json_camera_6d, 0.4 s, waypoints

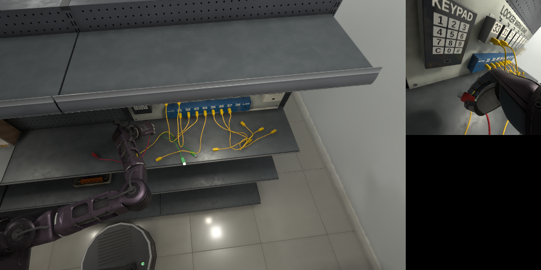R -279 -25 994, -15 23 96, 78 -57 26, 13, tips 12 25 104, 18 51 105, 3 51 105, -11 46 102, -23 48 92. Base. Camera 2001, -1 -50 -87
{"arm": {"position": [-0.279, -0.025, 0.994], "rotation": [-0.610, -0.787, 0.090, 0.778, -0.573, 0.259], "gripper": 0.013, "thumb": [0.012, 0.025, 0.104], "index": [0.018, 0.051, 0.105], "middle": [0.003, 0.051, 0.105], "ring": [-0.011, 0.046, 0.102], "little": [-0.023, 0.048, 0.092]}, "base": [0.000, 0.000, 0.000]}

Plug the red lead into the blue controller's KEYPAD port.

{"arm": {"position": [-0.241, -0.029, 1.002], "rotation": [-0.442, -0.886, 0.137, 0.893, -0.421, 0.160], "gripper": 0.000, "thumb": [0.014, 0.037, 0.100], "index": [0.018, 0.043, 0.103], "middle": [0.003, 0.046, 0.103], "ring": [-0.011, 0.046, 0.102], "little": [-0.023, 0.048, 0.092]}, "base": [0.000, 0.000, 0.000]}
